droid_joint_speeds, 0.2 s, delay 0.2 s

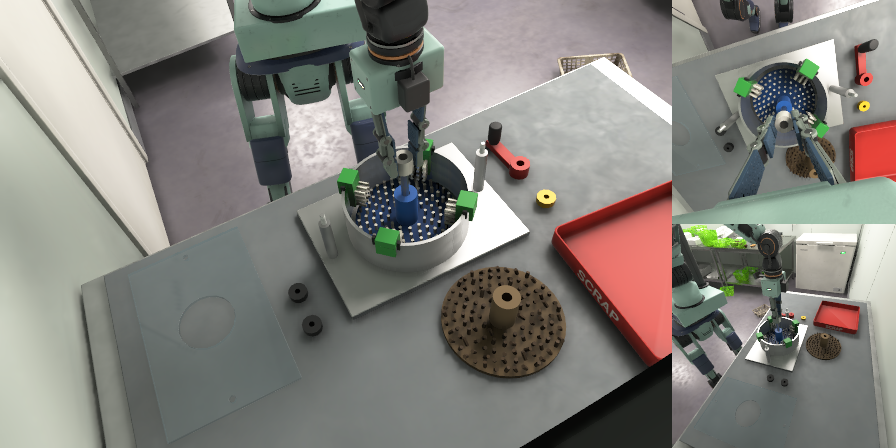R joints -1 27 21 99 -11 56 8, 502 147 1024, 0 0 -100, -30 95 0, 27. Torso joints 394. Base. Camera 1020 76 1578, -60 -5 -80, 11 98 -14

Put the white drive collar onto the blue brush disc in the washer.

[0.00, 0.02, -0.01, 0.03, -0.01, -0.05, 0.01, 0.87, 0.000, 0.000, 0.000, 0.00]
